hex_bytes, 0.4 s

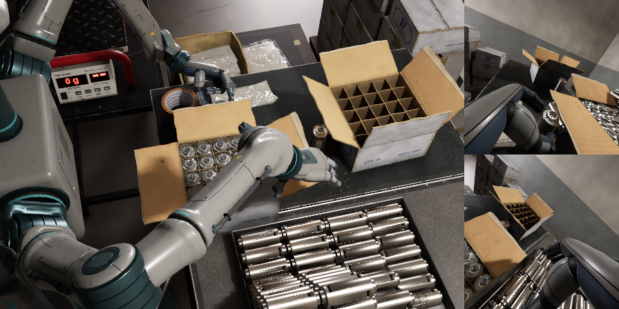R 141 906 578, 0 100 0, 90 0 44, 93, tips 15 -10 122, 21 103 119, 4 105 123, -13 105 119, -28 101 98. L -36 1060 930, 31 50 -80, -93 0 -36, 48, tips 15 -16 122, 24 -79 123, 6 -80 123, -9 -31 78, -18 -32 70. Camera 1147, 0 81 58, 100 0 0

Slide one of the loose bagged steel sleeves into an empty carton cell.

8008008008008008000008008008008008008008008008008008008008008008008037FF8A080080080082C8077D97FA8008158028008277FA800800800800800800
